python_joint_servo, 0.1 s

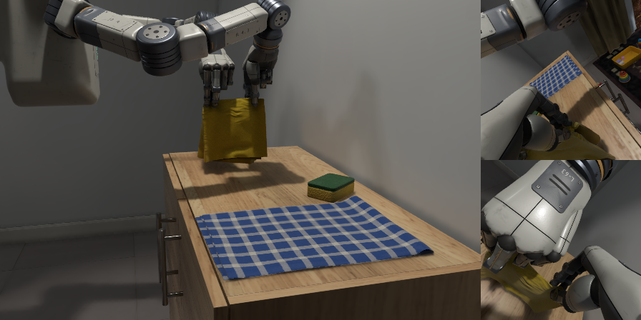R joints 64 46 -43 73 96 -98 -67, 474 -229 177, 0 -5 -100, 1 100 -5, 0, tips 16 37 125, 24 50 125, 6 51 125, -10 42 56, -22 42 51. L joints 84 -3 -85 78 92 -52 -12, 368 -227 177, -2 -10 -99, 0 99 -10, 0, tips 14 -39 125, 24 -50 126, 6 -52 126, -11 -43 56, -22 -41 51. Torso joints 574. Camera 180 -1264 309, 24 94 -25, 97 -24 0
right.servo_j([1.109, 0.800, -0.742, 1.270, 1.676, -1.709, -1.163])
right.gripper.move(0.000)
right.move_thumb(0.016, 0.037, 0.125)
right.move_index(0.024, 0.050, 0.125)
right.move_middle(0.006, 0.051, 0.125)
right.move_ring(-0.010, 0.042, 0.056)
right.move_little(-0.022, 0.042, 0.051)
left.servo_j([1.458, -0.058, -1.487, 1.365, 1.599, -0.903, -0.203])
left.gripper.move(0.000)
left.move_thumb(0.014, -0.039, 0.125)
left.move_index(0.024, -0.050, 0.126)
left.move_middle(0.006, -0.052, 0.126)
left.move_ring(-0.011, -0.043, 0.056)
left.move_little(-0.022, -0.041, 0.051)
torso.move(0.574)

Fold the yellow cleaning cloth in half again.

right.servo_j([1.114, 0.802, -0.740, 1.273, 1.679, -1.715, -1.158])
right.move_thumb(0.017, 0.055, 0.119)
right.move_index(0.021, 0.041, 0.121)
right.move_middle(0.005, 0.044, 0.121)
left.servo_j([1.479, -0.058, -1.499, 1.364, 1.624, -0.893, -0.202])
left.move_thumb(0.016, -0.057, 0.118)
left.move_index(0.022, -0.043, 0.123)
left.move_middle(0.005, -0.044, 0.122)
left.move_ring(-0.011, -0.042, 0.056)
left.move_little(-0.021, -0.041, 0.052)
torso.move(0.573)
